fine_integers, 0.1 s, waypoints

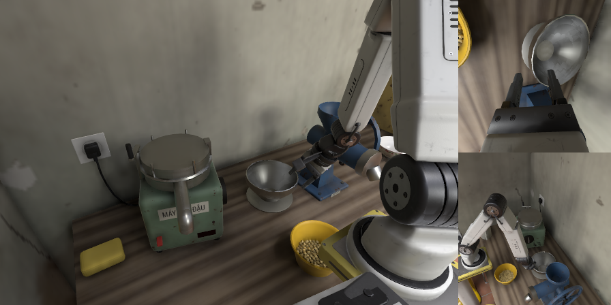R 413 -115 143, 38 23 -90, 89 18 42, 42. Camera 40 339 587, 72 -42 -54, -51 -86 0
41266,-11529,14254,18069,22845,6372,4159

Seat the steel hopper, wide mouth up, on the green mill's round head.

40869,-12569,13227,18288,22699,6239,4159
